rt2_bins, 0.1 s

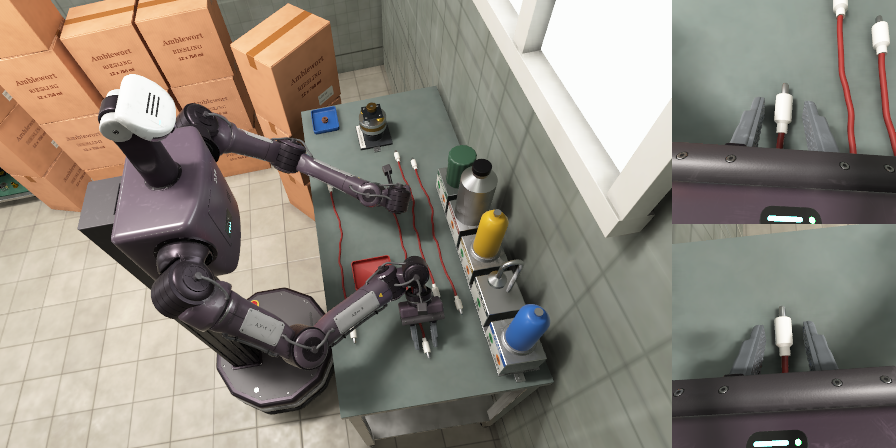R 567 -290 22, 0 -68 -73, -100 0 0, 38. L 568 223 23, -1 68 -73, 100 1 0, 39. Base. Camera 429 -625 1198, -4 54 -84, 98 -13 -13

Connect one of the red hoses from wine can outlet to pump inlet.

0 128 128 126 128 128 128 167 128 128 126 128 128 128 166 128 128 128
